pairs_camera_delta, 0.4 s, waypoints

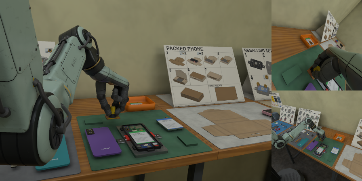R -82 67 747, 0 97 26, 77 -16 62, 6, tips 19 45 148, 31 70 149, 8 71 149, -13 52 67. Camera 328, 5 -96 -27

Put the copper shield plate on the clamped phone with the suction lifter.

position x=+72 y=+13 z=-23 rotation rx=-0.3 ry=+0.5 rz=-0.3 grip=-6 thumb thumb_x=+4 thumb_y=+28 thumb_z=-12 index index_x=-3 index_y=-16 index_z=-6 middle middle_x=+0 middle_y=-12 middle_z=-5 ring ring_x=+0 ring_y=+0 ring_z=+0
